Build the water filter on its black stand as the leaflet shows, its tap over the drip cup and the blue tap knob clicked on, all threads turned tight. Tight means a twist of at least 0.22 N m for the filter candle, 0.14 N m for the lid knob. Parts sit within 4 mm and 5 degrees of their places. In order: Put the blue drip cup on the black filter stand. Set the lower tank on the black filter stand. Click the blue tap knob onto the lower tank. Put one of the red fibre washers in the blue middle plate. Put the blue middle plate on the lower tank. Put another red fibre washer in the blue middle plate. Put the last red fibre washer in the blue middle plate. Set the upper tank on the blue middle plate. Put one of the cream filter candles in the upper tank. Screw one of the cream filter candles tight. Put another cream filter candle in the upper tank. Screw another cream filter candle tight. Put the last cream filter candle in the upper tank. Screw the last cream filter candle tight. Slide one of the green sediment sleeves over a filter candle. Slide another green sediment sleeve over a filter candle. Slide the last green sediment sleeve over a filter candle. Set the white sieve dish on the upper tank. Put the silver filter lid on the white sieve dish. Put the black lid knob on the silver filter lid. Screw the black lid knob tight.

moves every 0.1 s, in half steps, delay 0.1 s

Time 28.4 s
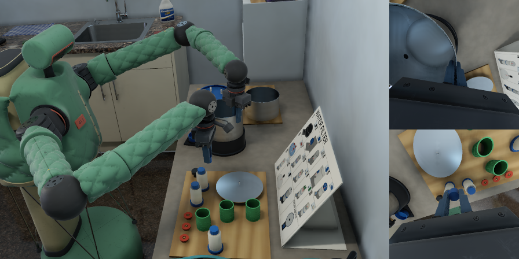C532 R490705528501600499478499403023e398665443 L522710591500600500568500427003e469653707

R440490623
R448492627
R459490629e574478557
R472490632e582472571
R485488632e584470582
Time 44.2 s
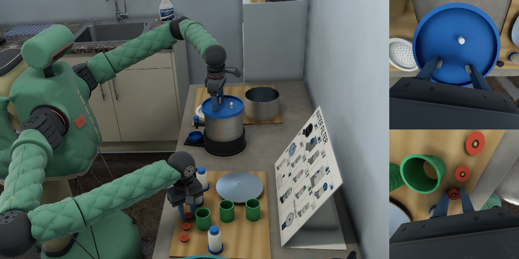C532 R472743496500600501411500454028e365681428 L504700608500600500469500405086e463652728

hold
R498486501 L498488501
R500458503 L498464501
R500422507 L504440509
R501392514 L520424533
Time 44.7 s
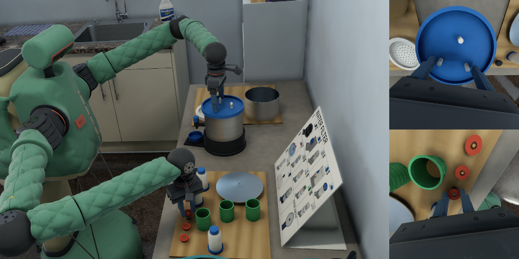C532 R472735496500600501411501454028e365680428 L504694608500600500469500405087e462650727

R506378531498500501500e538460514 L539432558e488484517
R514386558e557452522 L557462582e487500530
R522410581e576452530 L567492595500500500460e491516534
R529436604e590456540 L572504598500500500460e494524532
R533450616e599456548 L570510595500500500460e495524529
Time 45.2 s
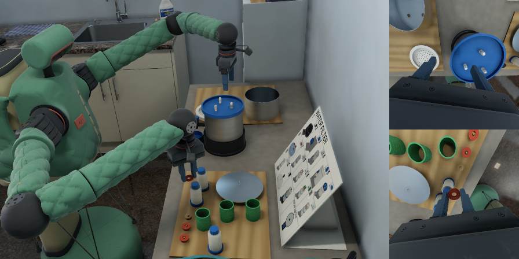C532 R476710510500600500411500454028e375670432 L518685627500600500469500405073e458648735

R532454621e602456555 L570518595502498499464e495528529
R530454623e602456561 L567526595e497530525
R529456621499500498500e601458567 L563536590e500534520
R533454626e602456575 L564546592e502538519
R533456623e596458580 L562550588e502538513
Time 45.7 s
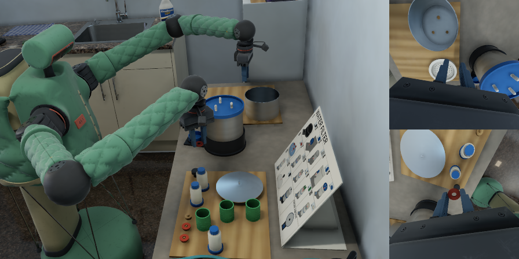C532 R486697546500600499411499454028e405655450 L539694654500600500470500405026e455656747

R533456623e592460586 L565552589e504538509
R532456621e589464591 L562548586e508536504
R531458620e584466594 L558546584e510536500
R531462624e583470603 L556546581500498500500e512534496
R533468626e581474607 L548538567
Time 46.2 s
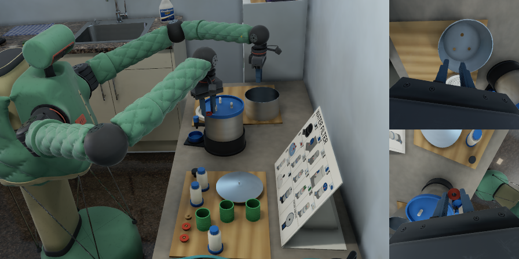C532 R495687576500600499411499454028e423645469 L555707675499600500470500405026e454663751

R533486623e577484608 L533524543
R532502621e573494610 L517510522
R529518611e566506603
R526522593 L499496498
R517518562
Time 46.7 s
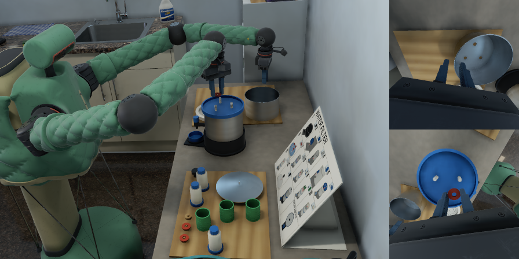C532 R504687609499600499411499454028e441639497 L562713684499600500470500404026e454667752

R507508532
L496494495
R497498500
hold
hold
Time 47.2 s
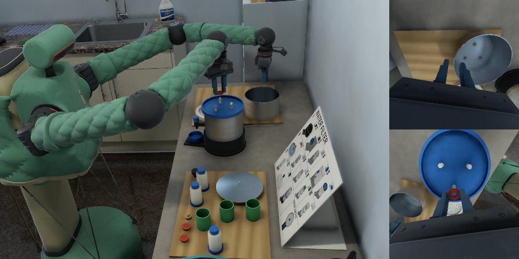C532 R506689616500600500411500454028e446640505 L562712684500600500470500404026e454666751

hold
hold
R496496495 L496496495
hold
L498494494
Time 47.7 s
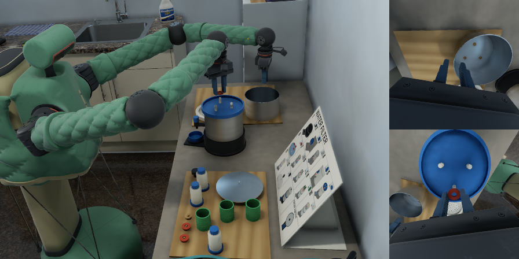C532 R506689616500600499411500454028e446640504 L562713684500600500470500404026e454666751

R498498497 L498496497
hold
hold
R499508498
R499524498502500499500
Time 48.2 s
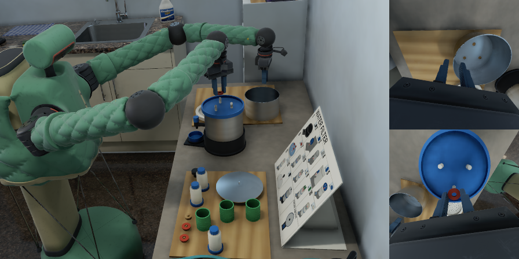C532 R506690616500600500411500454028e446641504 L562713683500600500470500404026e455666751

R498534497
R498532497
R499528498
R497526500
R496518498e509514506
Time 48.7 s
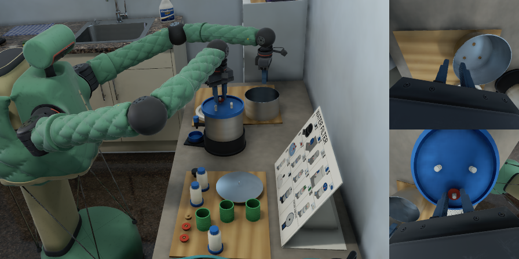C532 R506699615500600500411500454028e447645503 L562713683500600500470500404026e455666751

hold
hold
R497498500
hold
R499498498
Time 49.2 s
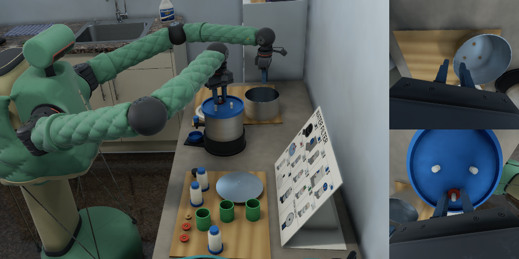C532 R506700616500600500411500454028e447645503 L562713683500600500470500404026e455666751

R499498498500500500510
hold
hold
R498496497
R498490497
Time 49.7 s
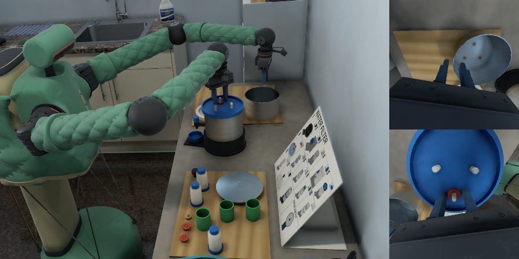C532 R506701615500600500411500454038e447645503 L562713683500600500470500404026e455666751

R496466498
R496438495
R492416476
R485412451e475476474
R478446414e465496441
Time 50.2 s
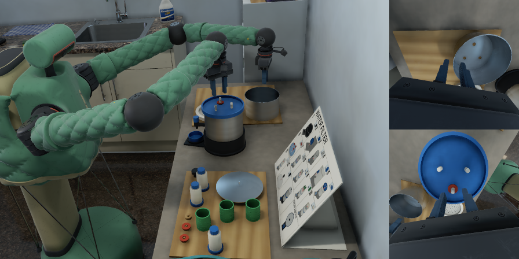C532 R506687612500600500411500454038e445641502 L562713683499600500470500404026e455666751

R470484387500498500504e456516415
R467506374e450528405
R469510376e448530409
R467514377e445534411
R467520380501498502500e442540414
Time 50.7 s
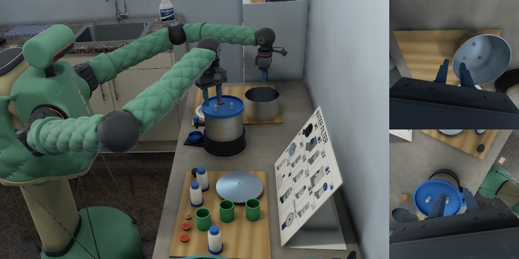C532 R497685579501600500412501453042e427643474 L562713683500600500470500404026e455666751

R467528380e440546418
R469532383498498501500e438542424
R471536382e436546428
R469536383500498500500e434548432
R467538384e432550436
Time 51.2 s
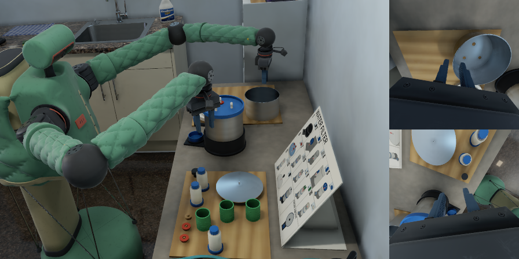C532 R490694550500600501412500452042e411652455 L562713683500600500470500404026e455667751

R469536383e428546442
R470536385498498501500e431546449
R470536385e428546452
R470536387e427542457
R469538386e425542461
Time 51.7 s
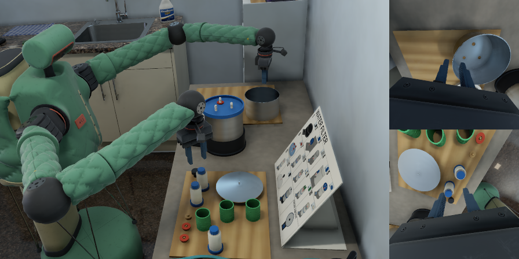C532 R482704518500600501413500450042e388664438 L562712683500600500470500404026e455666751

R468538389499498498500e430544468
R470542387e431540472
R471544392498498501500
R471546396498498501500
R473546402
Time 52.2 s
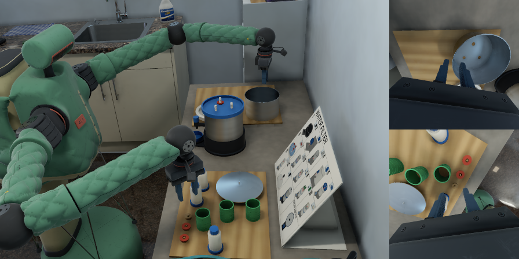C532 R473718485500600501414500449042e361678427 L562712683500600500470500404026e455667751

R476542413
R483526445
R490514470
hold
hold
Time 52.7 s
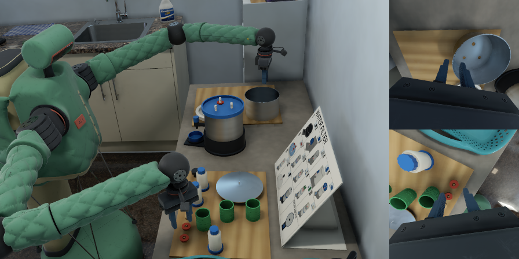C532 R469726470500600500414500449042e351683425 L562713683500600500470500404026e455667751

hold
R498496501
hold
hold
R498496504
R499494506
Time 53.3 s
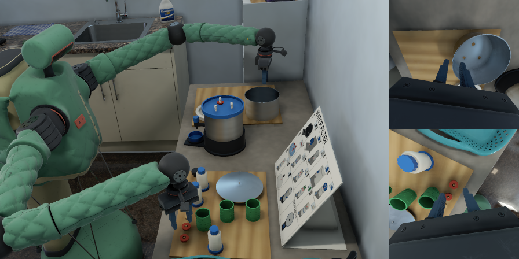C532 R469725470500600500414500449042e351683425 L562712683500600500470500404026e455667751

hold
hold
hold
R498522504
R498548504
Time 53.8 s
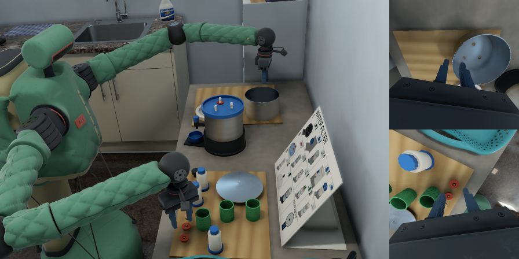C532 R470727471500600500414500449042e352683425 L562712683500600500470500404026e455667751

R497562502500498500500
R498560501e508504501
R497550502e511500502
R498530504
R497514502
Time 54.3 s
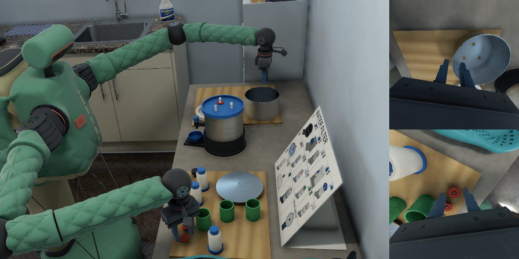C532 R469741471500600500414500448042e351685425 L562712683500600500470500404026e455667751

R498502501
hold
R498496501499500498483
hold
hold
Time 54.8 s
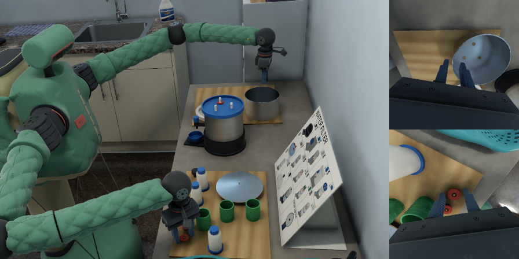C532 R469743471500600500414500448042e351685425 L562713683500600500470500404026e455667751

hold
R500496503500500500494
hold
hold
hold
R497468502
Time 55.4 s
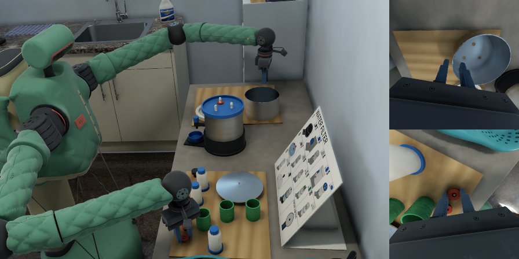C532 R470743471500600500414500448029e351685425 L562713683500600500470500404026e455667751

R498436504
R501408514
R506392531
R513402560e557466512
R520424590e573458517
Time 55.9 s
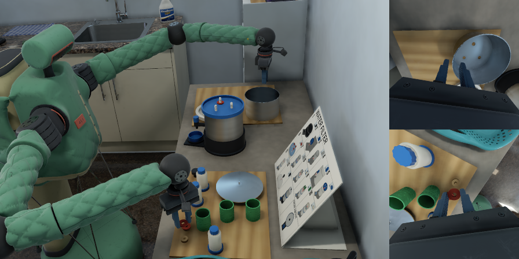C532 R470725474501600500414501448029e353682426 L562712683500600500470500404026e455667751

R524444607e585458523
R525454616e592460528
R525460616e593460533
R525460616
R525460619
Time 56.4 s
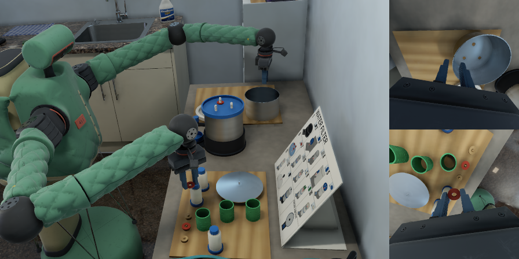C532 R477710502500600500414500448029e373671431 L562713683499600500470500404026e455667751

R527460618
R527460618e597456555
R527460618e596454560
R524460617e594460564
R525460616e593464570
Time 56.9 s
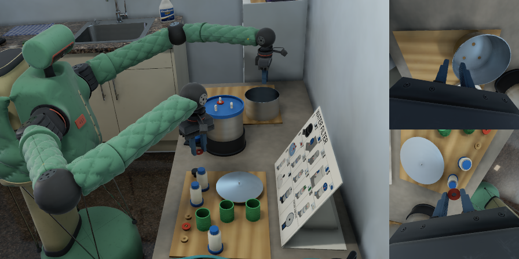C532 R485700533500600500414500448029e397660444 L562713683499600500470500404026e455666751

R527460618e592466576
R527460618e589464581
R525462616e584464584
R524464615e579468588
R525472619e580474595
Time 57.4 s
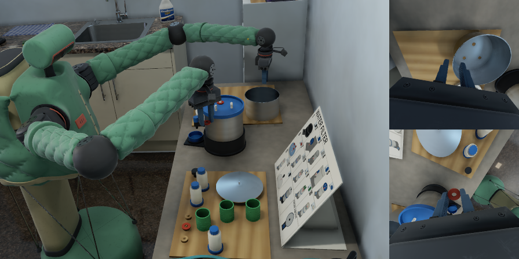C532 R493691565500600500414500448029e418648463 L562713683499600500470500404026e455666751

R525482619e578482596
R524498607e570492590
R522510599503500500500e563500583
R514512565
R507506535
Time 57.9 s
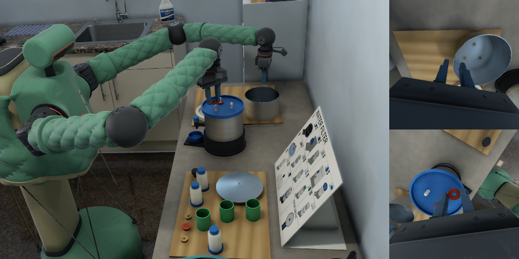C532 R501689597499600500414500448029e438642489 L562713683499600500470500404026e455666751

R501500512
hold
hold
hold
hold
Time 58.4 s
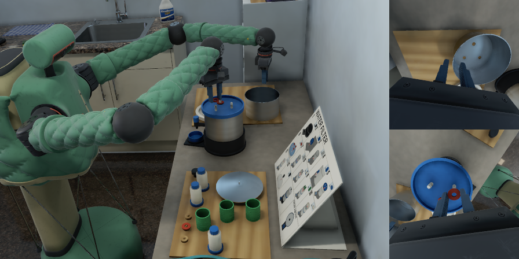C532 R501689600500600501414500448029e439642490 L562713683500600500470500404026e455666751

hold
R496498495
hold
R496498495
hold
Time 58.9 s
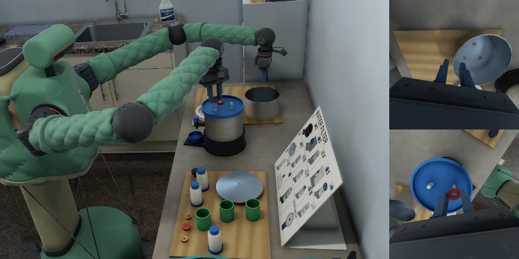C532 R501690600500600501414500448029e439642490 L562713683500600500470500404026e455666751

hold
hold
R499514498
R499530498499500498500
R498536497
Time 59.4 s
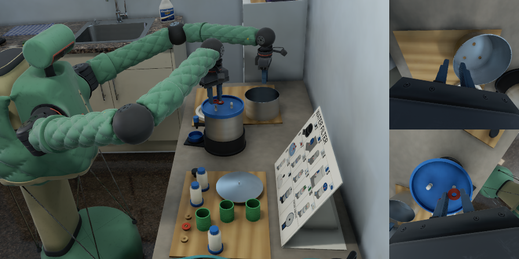C532 R501693600500600500414500448029e439644489 L562713683500600500470500404026e455666751

R498530497
R498528497
R497524500
R497514500
hold
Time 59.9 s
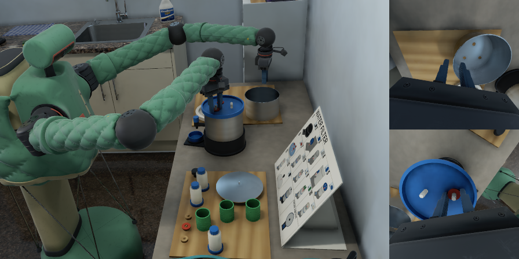C532 R501701600500600500414500448029e440647489 L562713683500600500470500404026e455666751

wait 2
R498496497500500500510
R498496497500500500509
hold
R497498500
R497482500
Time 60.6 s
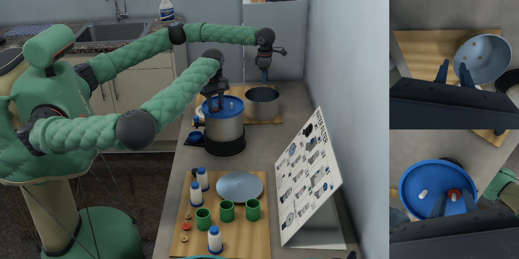C532 R501700600500600500414500448038e440647489 L562713683500600500470500404026e455666751

R497452500e502484513
R495424486e492472506
R489408466500496500500e480472490
R481426432500490500500e468490461
R471466396500486500500e454514429
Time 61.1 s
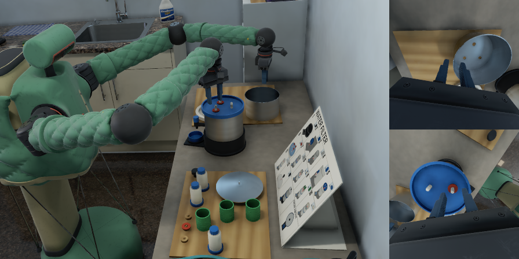C532 R500687597500600500415500447038e437641487 L562713683500600500470500404026e455666751

R467504374500484500504e445536411
R467524370500484500500e442546411
R467532377500484500500e440552415
R467538380498484501500e437552420
R465540381498484501500e433552425
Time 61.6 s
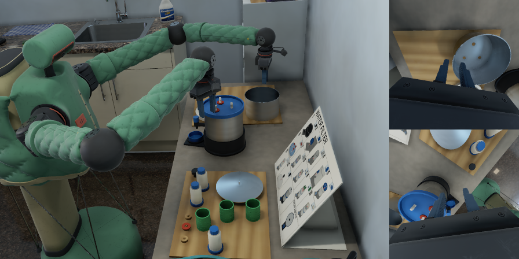C532 R492687566501600500423501436042e419648463 L562713683500600500470500404026e455666751

R467540380500484500500e428550429
R467542377500484500500e425550434
R467542380498484501500
R468542381498484501500
R468540381498484501500
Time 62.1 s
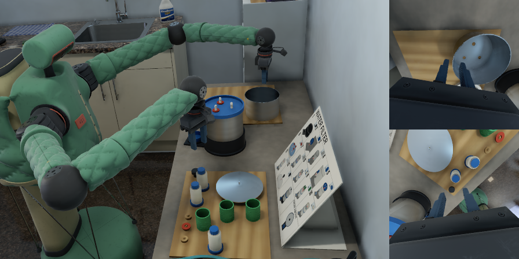C532 R484699533500600500434500425042e396662443 L562712683500600500470500404026e455667751

R467540384500484500500e420540458
R467542384500484500500
R468550389500484500500
R471566396498484501500
R476580413498484501500
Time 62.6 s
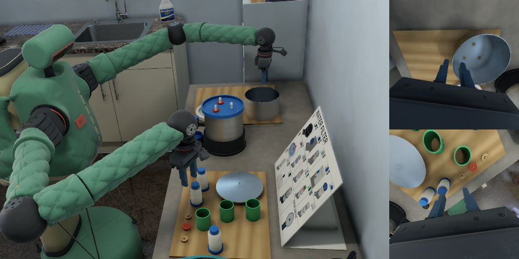C532 R475712500500600501447501415042e371675430 L562712683500600500470500404026e455667751

R481588432498486501500
R488576454499490498500
R492548476499494498500e490510497
R494524489499496498500e500500500
hold
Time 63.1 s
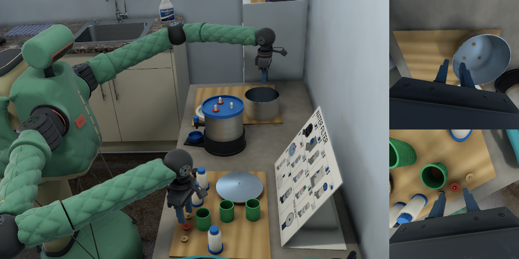C532 R471734483500600500457500410042e357683426 L562712683500600500470500404026e455667751

hold
hold
hold
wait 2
R499496506
hold
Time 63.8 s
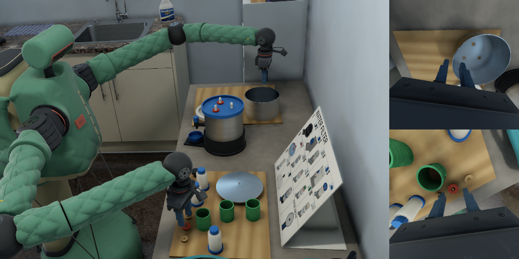C532 R470734483500600500457500409042e357683426 L562713683500600500470500404026e455667751

R499496506
hold
hold
R497516502 L498516504499500498500
R497536502 L499534506
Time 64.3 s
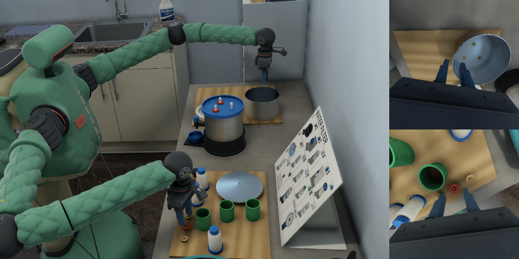C532 R471734484500600500458500409042e357683426 L562713683500600500470500404026e455667751

R497538502501500502500 L499542506
R498528501 L500536503
R498514501 L498532501
L497530502
L497528502
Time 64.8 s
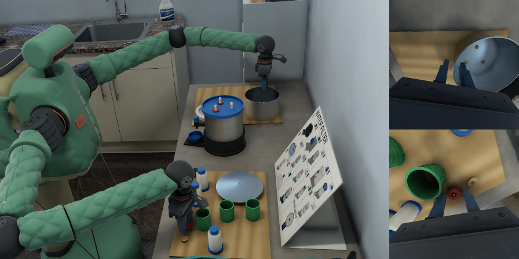C532 R471743483499600501457500409042e357685426 L562723683500600500470500404026e455672752

L497524502
L498514501
hold
hold
R498496501499500498483 L497498502500500500474
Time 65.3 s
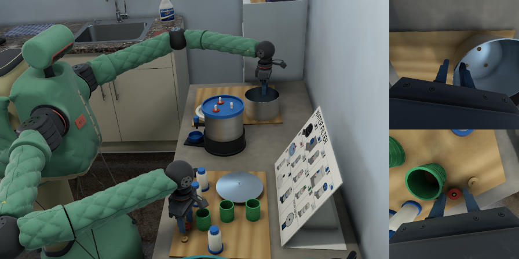C532 R471742484499600500458500409042e357685426 L562728683500600500470500404026e455674753

hold
hold
hold
hold
R497496502500500500496
hold
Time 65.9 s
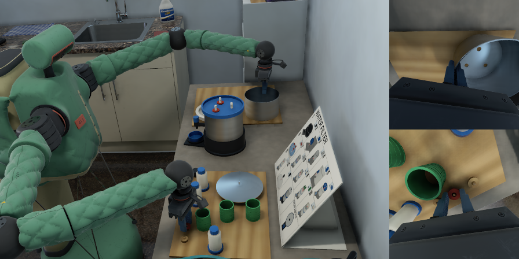C532 R471742484500600500458500409027e357685426 L562728683500600500471500404003e455674753

hold
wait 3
L498498507
hold
hold
hold
